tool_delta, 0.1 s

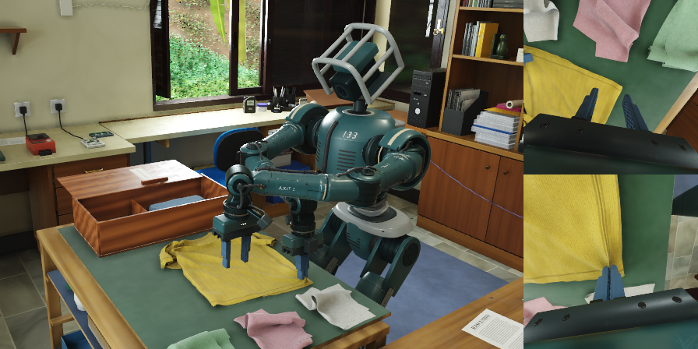R 137 726 1286, 4 100 -9, 82 2 57, 2. L -44 612 1146, -2 100 4, -79 0 -61, 44. Base. Camera 764, 1 32 95, 100 -3 0

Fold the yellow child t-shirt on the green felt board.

R500501498500500500499 L500500500500500500500
